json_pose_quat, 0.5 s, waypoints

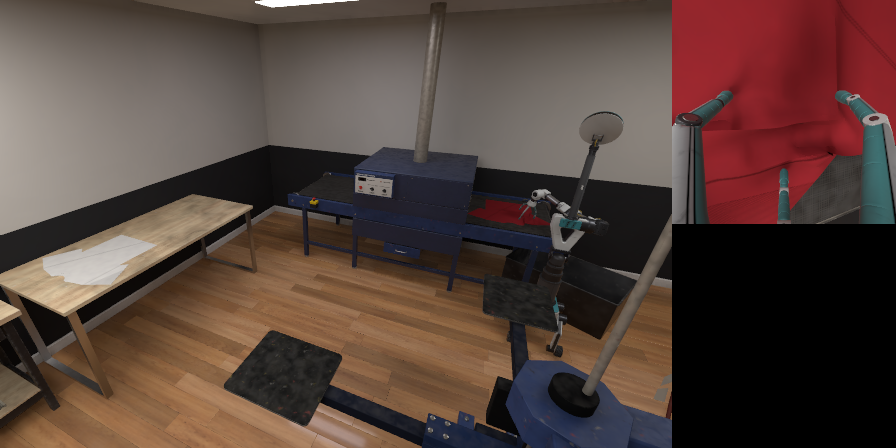R 742 232 876, 29 18 -94, 86 -48 17, 171, tips 0 -92 200, 80 46 200, -80 46 200. Base. Camera -2844 672 2251, 81 39 -44, 44 -90 0
{"arm": {"position": [0.742, 0.232, 0.876], "rotation": [0.001, -0.843, -0.508, -0.174], "gripper": 0.171, "thumb": [0.000, -0.092, 0.200], "index": [0.080, 0.046, 0.200], "middle": [-0.080, 0.046, 0.200]}, "base": [0.000, 0.000, 0.000]}

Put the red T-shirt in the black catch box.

{"arm": {"position": [0.742, 0.232, 0.862], "gripper": 0.158, "thumb": [0.000, -0.084, 0.199], "index": [0.074, 0.042, 0.199], "middle": [-0.074, 0.043, 0.199]}}
